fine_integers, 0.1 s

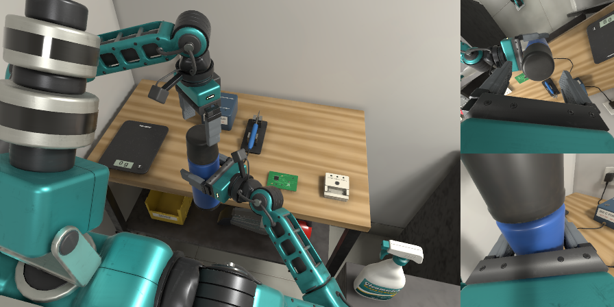R 410 -70 1030, 42 90 -14, 91 -42 0, 76. L 399 -92 1180, 0 0 -100, 67 75 0, 90. Camera -86 -272 1668, 65 15 -75, 23 -97 0
40980,-7043,102950,-16474,-10481,-14287,7624,39944,-9232,118046,-11200,-29318,49,8999

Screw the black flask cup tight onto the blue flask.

39590,-6857,102852,-16485,-10492,-14281,6692,39953,-9223,118336,-11194,-29329,56,8999
